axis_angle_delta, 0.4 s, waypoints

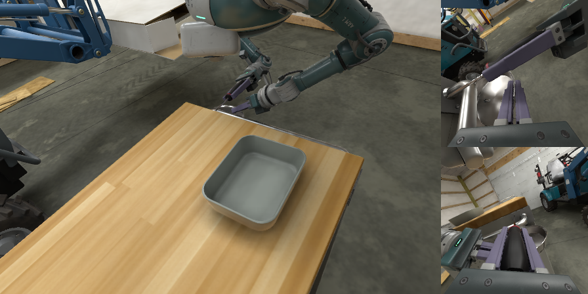R 48 -48 899, 92 40 0, 34 -80 -49, 30. L 37 -37 844, 31 -76 -57, -93 -12 -35, 4. Camera 419 609 1395, -30 -66 -69, -84 53 -14

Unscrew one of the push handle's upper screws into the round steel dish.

right position: 0.0 0.0 0.0; rotation: 0.34 -0.88 -0.32 0.1; gripper: 0.0
left position: -0.5 -0.2 0.0; rotation: 0.02 -1.00 0.00 0.3; gripper: 0.0
